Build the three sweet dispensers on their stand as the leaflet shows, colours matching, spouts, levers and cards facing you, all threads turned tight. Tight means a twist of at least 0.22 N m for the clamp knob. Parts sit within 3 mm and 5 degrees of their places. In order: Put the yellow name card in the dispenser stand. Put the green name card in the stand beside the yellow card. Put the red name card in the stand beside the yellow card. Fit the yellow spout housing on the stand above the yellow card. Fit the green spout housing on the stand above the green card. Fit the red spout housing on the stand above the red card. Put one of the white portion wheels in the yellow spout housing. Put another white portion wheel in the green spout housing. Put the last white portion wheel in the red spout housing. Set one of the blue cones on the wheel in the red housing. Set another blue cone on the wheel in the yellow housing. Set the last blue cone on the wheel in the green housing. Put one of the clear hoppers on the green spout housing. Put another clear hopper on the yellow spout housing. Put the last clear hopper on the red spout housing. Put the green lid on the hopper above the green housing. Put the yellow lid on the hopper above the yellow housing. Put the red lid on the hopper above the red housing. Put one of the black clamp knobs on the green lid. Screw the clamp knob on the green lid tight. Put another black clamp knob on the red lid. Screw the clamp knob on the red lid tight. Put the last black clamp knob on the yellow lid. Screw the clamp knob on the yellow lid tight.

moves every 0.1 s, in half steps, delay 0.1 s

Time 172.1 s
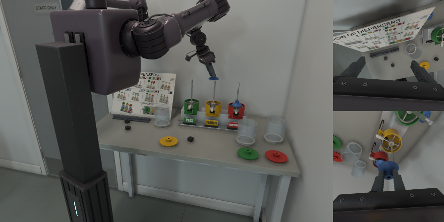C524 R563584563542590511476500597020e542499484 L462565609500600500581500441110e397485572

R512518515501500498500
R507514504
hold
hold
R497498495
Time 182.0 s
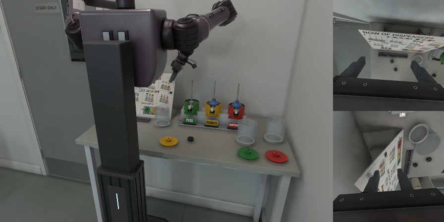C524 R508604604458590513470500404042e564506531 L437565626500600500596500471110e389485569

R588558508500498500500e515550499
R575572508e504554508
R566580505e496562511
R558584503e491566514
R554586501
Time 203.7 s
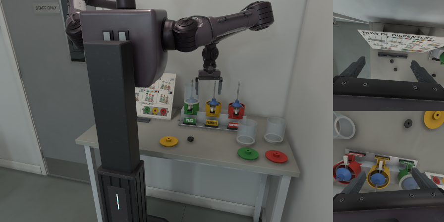C524 R556610550500600500400500505110e588509492 L438565626500600500596500471110e390485569

R557536506501510498500e506532494
R542524508501504498500
R525514506
R509506503
hold
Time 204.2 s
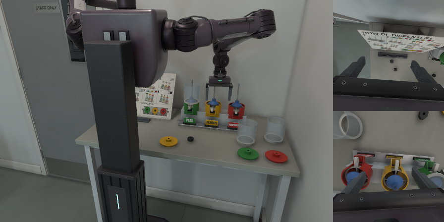C524 R569618552500600500401500511110e590516488 L438565626500600500596500471110e389485569

hold
hold
R499498497
hold
B497497497
B489488487
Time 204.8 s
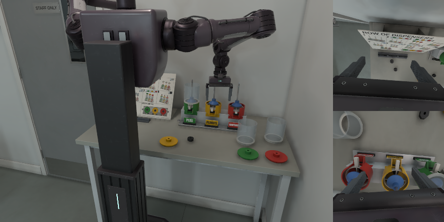C524 R569618552500600500401500511110e590516488 L438565626500600500596500471110e389485569

B479476475
B471466466
B467462461
B467462461
B472468467
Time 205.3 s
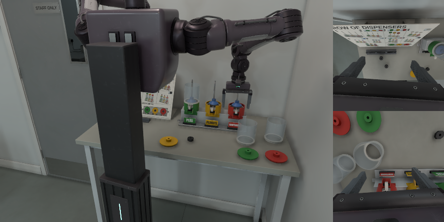C524 R588618520500600500403500523110e600517458 L467565608500600500592500460110e408485559

B482478478
B493492490
hold
hold
hold
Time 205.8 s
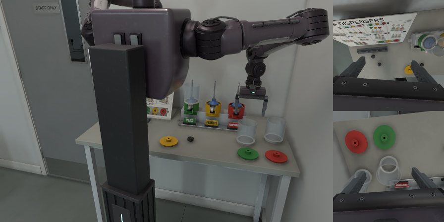C524 R595618505500600500404500528110e605516439 L479566601500600500590500455110e422486552

hold
hold
hold
hold
hold
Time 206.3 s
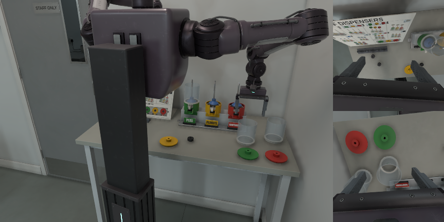C524 R596618503500600500404500528110e605516438 L480564599500600500589500455110e421485552

hold
R503512516 L496500501
R512528527e500518538
R515538537
R514544539
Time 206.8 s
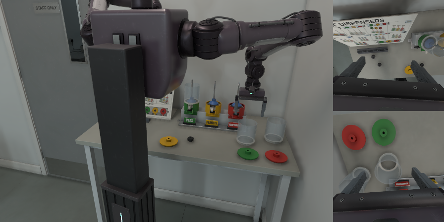C524 R598622509500600500404500528110e605518442 L479565600500600500589500455110e422485552

R509538528
R502528513
R497514503
R496502499
hold
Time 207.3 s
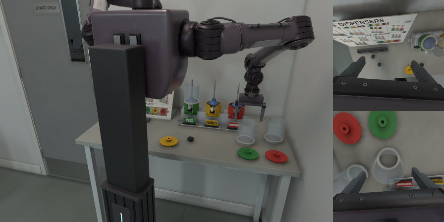C524 R600631515500600500404500528110e605522451 L480565600500600500589500455110e422486552

hold
R499522497
R499544497
R499548496
R499542497
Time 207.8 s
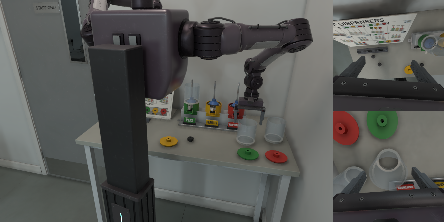C524 R600637514500600500404500528110e604524453 L480565600500600500589500455110e422486552

R497534497
R497522497
R499510497
hold
hold
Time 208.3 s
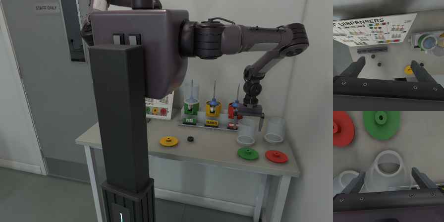C524 R600644514500600500404500528110e604528455 L480565600500600500589500455110e422485552

R498498499500500500495
hold
hold
hold
hold
R497498497502500501495
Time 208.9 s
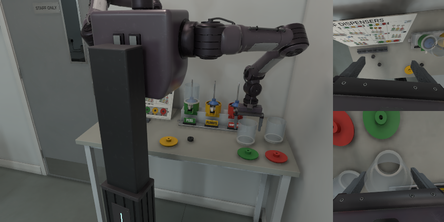C524 R600644514500600500404500528105e604528455 L480565600500600500589500455110e422486552

hold
R498498499500500500495
R498498499
R498498499500500500495
hold
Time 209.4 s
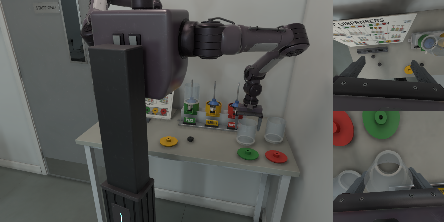C524 R600644514500600500404500528092e604528455 L480565600500600500589500455110e422486552

R499498497500500500495
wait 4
R498478499
R498456499
R494428504500494500500
R491406508500486500500e501458490
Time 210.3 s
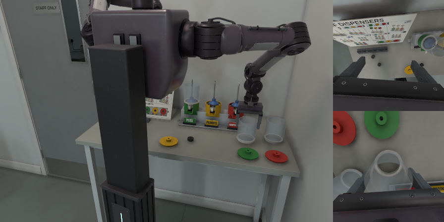C524 R600640514500600500404500528092e604526453 L480565600500600500589500455110e422485552

R487396515500482500500e499454497
R482396523500480500500e496458507
R477398532500476500500
R472400539498476499500
R468404546498478499500
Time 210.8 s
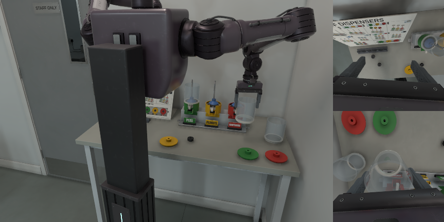C524 R596612520500600501401500510092e604514451 L480565600500600500589500455110e422485552

R464408551500478500500e479456550
R460414556500478500500e469440555
R457418559500476500500e458432562
R456422563500476500500e451438564
R452428568502480501500e444444568
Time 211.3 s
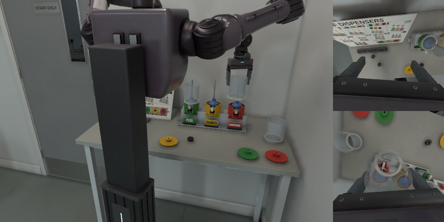C524 R587588535500600500401500488092e597500463 L480565600500600500589500455110e422485552

R450438574500486500500e435454573
R449448578501492498500e432470578
R445468581e428490581
R444490580
R456532561
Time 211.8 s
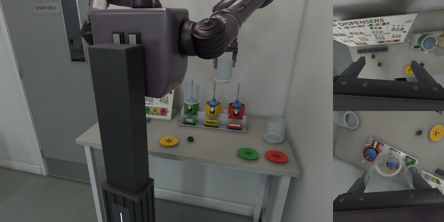C524 R573573557500600500403500477092e580489482 L479565600500600500589500455110e422485552

R473572537
R491598514
R500604500
R504596493
R503580492
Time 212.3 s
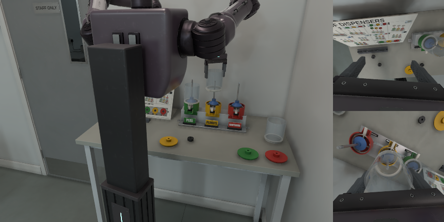C524 R566592567500600500403500477092e574500495 L479565600500600500589500455110e422485552

R499558496
R499538496
R499518496
hold
hold
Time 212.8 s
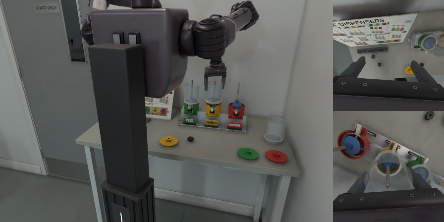C524 R566607567500600500403500477092e575509497 L479565600500600500589500455110e422485552

hold
hold
hold
R504498495
hold
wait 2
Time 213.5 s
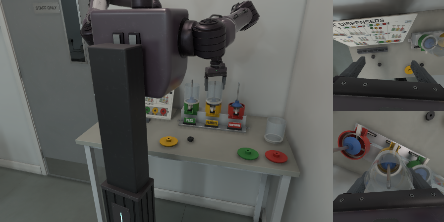C524 R567607567500600500403500477092e575509497 L479565600500600500589500455110e422485552

R499502496
R499508496
R501514496
R501514496
hold
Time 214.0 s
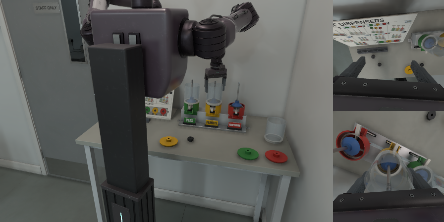C524 R567610567500600500403500477092e575510497 L479565600500600500589500455110e422485552

R499504496
hold
hold
R501498496
R499492496
R499490496
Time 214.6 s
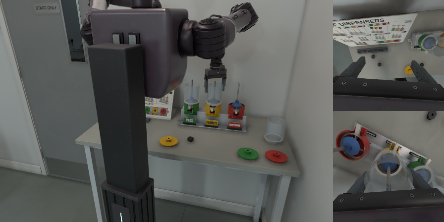C524 R567610567500600500403500477092e575510497 L479565600500600500589500455110e422485552

hold
hold
hold
hold
R499500497501500503500
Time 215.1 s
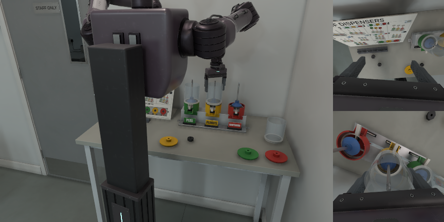C524 R566609567500600500403500477092e575509497 L479565600500600500589500455110e422485552

hold
R499502496
R499504496
R499506496
R499504496
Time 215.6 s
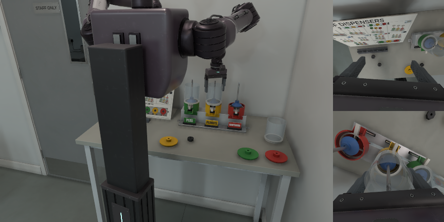C524 R566610567499600501403499477092e576510497 L479565600500600500589500455110e422485552

hold
hold
hold
R501502496
R501508496
hold
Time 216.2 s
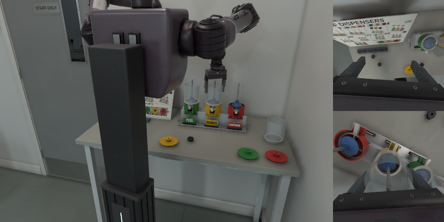C524 R566611567499600501403499477092e576511497 L479565600500600500589500455110e422485552

hold
R499500496500500500500
hold
hold
R501498496
R501498496500500500515
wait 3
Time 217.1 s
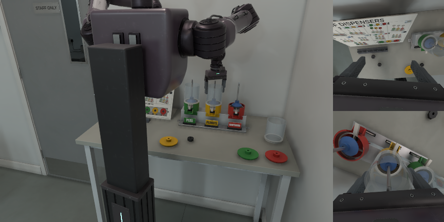C524 R567612567500600501403500477094e575511497 L479565600500600500589500455110e422485552

hold
hold
R499484497
R499460497
R504436489
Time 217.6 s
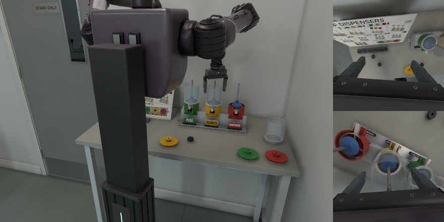C524 R567609567500600501403500477107e575510497 L479565600500600500589500455110e422485552

R512418477500502500500
R526434454499506502503
R546476427499512502500
R557510412500516500500
R558524410500516500500
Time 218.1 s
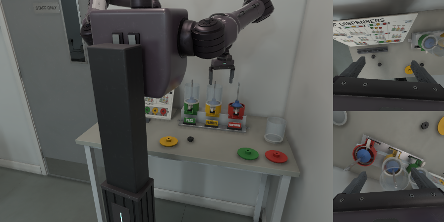C524 R574596555499600501401499483110e584501486 L479565600500600500589500455110e422485552

R559532412500518500500
R562536415498518499500
R564538422498518499500
R570538431500518500500e532534443
R577538439500518500500e525536451
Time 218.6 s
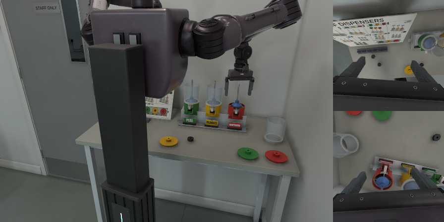C524 R592606532500600501400500500110e598506465 L480565600500600500589500455110e422485552

R585538448500518500500
R590538458498518499500e512532477
R594536471499518497500e508538496
R594538479501520498500
R592540484500518500500e501538517
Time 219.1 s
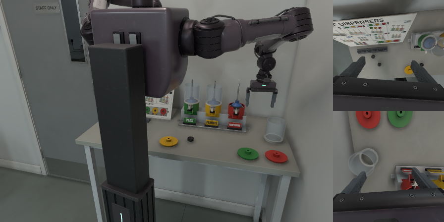C524 R617617521500600500402500518110e604515454 L480565600500600500589500455110e422485552

R585540486500514500500
R571540488501510498500
R554536491501506498500
R530530493
R511518497
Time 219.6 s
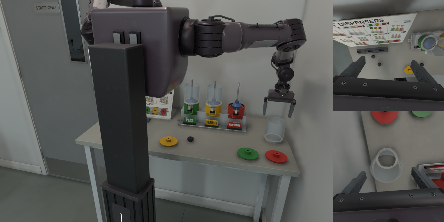C524 R638628518499600500404499528110e603524459 L480565600500600500589500455110e422485552

R501506498
hold
hold
hold
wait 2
R494496500
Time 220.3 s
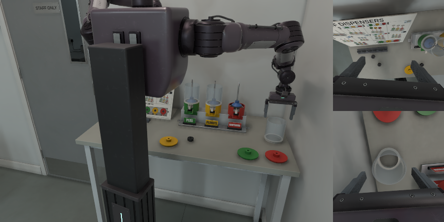C524 R639630518500600500404500528110e602526461 L480565600500600500589500455110e422485552

hold
R494498498
hold
hold
R497520497
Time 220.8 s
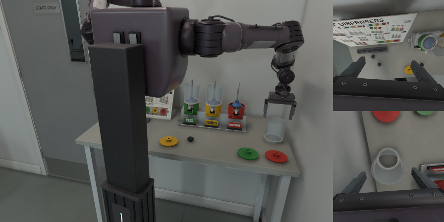C524 R638630518500600500404500528110e602526461 L480565600500600500589500455110e422485552

R497544497
R494548498
R496542499
R496532499
R497522497
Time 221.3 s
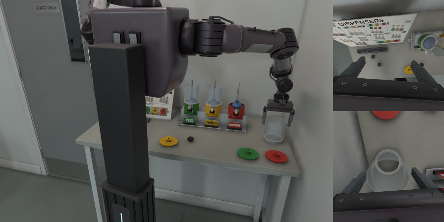C524 R638642518500600500404499528110e601532464 L480565600500600500589500455110e422485552

R497510497
hold
hold
R496496499501500498495
hold
R497498497
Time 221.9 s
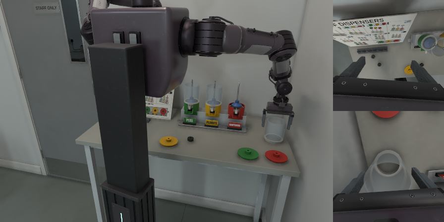C524 R638644518500600501404500528110e600534465 L480565600500600500589500455110e422485552

R497498497
hold
R496496499500500500495
hold
R497498497500500500495
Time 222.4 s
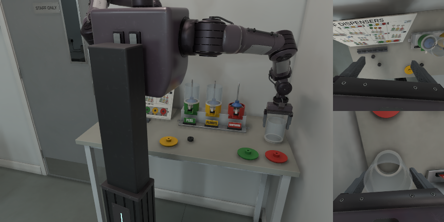C524 R638644518500600501404500528100e600534465 L480565600500600500589500455110e422485552

R497498497
R497498497500500500495
hold
R496496499500500500495
hold
hold
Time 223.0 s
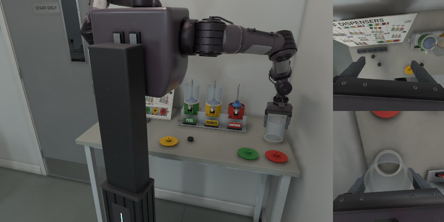C524 R638644518500600501404500528091e600534465 L480565600500600500589500455110e422485552

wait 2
R496478499
R493456502
R486428510500496500500
R478408516500492500500
R471398522500490500500
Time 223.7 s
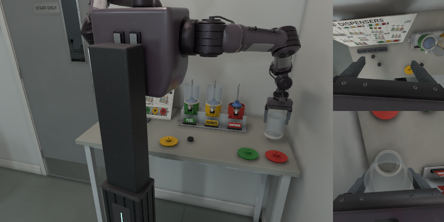C524 R637636519500600501404500527091e602529462 L480565600500600500589500455110e422485552

R466396525500486500500
R468396525500484500500
R468396527500484500500
R466396526497484501500e485454525
R465398528497484501500e481450525
